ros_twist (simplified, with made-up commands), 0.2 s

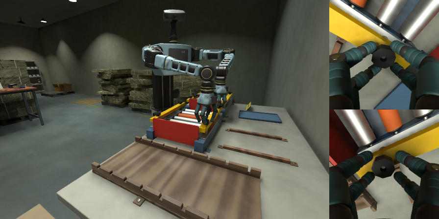R 595 -239 124, -1 0 -100, 2 100 0, 31, tips 19 -23 131, 19 24 131, -19 23 131, -19 -23 131. L 467 51 120, 0 0 -100, -84 54 0, 18, tips 20 16 130, 19 -18 130, -19 -11 129, -19 18 130. Base. Camera 1033 -791 379, -78 55 -28, 58 81 -3

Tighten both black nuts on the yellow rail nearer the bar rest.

right_twist: {linear: {x: -0.001, y: 0.002, z: 0.001}, angular: {x: 0.00, y: 0.00, z: 0.00}}
right_gripper: {position: 0.031}
right_thumb: {thumb_x: 0.000, thumb_y: 0.000, thumb_z: 0.000}
right_index: {index_x: 0.000, index_y: 0.000, index_z: 0.000}
right_middle: {middle_x: 0.000, middle_y: 0.000, middle_z: 0.000}
right_ring: {ring_x: 0.000, ring_y: 0.000, ring_z: 0.000}
left_twist: {linear: {x: -0.002, y: 0.002, z: 0.001}, angular: {x: 0.00, y: 0.00, z: 0.00}}
left_gripper: {position: 0.040}
left_thumb: {thumb_x: 0.000, thumb_y: 0.015, thumb_z: 0.000}
left_index: {index_x: 0.000, index_y: -0.009, index_z: -0.001}
left_middle: {middle_x: 0.000, middle_y: -0.029, middle_z: 0.002}
left_ring: {ring_x: 0.000, ring_y: 0.003, ring_z: 0.003}
cmd_vel: {linear: {x: 0.000, y: 0.000}, angular: {z: 0.00}}
